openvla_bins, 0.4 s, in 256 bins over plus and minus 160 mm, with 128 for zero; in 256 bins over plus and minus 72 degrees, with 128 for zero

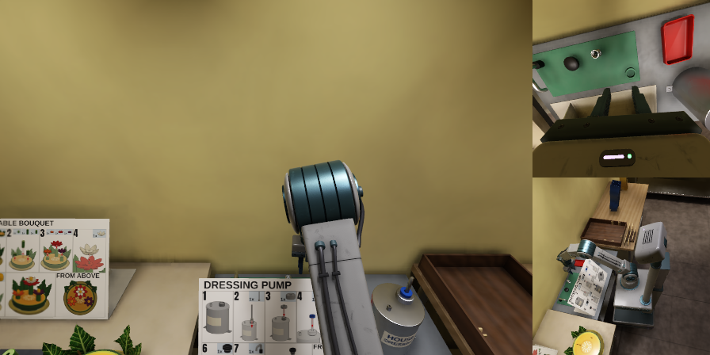R 133 291 819, 1 88 47, 99 5 -10, 38. Base. Camera 813, 0 -88 -48

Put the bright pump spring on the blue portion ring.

95 149 181 128 120 124 88 128 128 128
